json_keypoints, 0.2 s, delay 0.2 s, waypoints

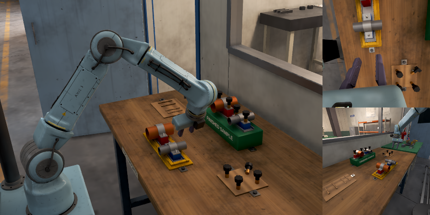R 571 0 167, -1 46 -89, 99 11 5, 36. Base. Camera 99 -1048 774, 30 86 -41, 93 -35 -6
{"arm": {"points": [572.1, -55.2, 273.2, 543.2, -2.7, 165.6, 598.3, 3.6, 168.2]}, "base": [0.0, 0.0, 0.000]}

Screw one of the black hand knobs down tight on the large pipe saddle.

{"arm": {"points": [610.1, -71.2, 253.5, 585.3, -53.5, 134.1, 632.6, -23.6, 142.0]}, "base": [0.0, 0.2, 0.000]}
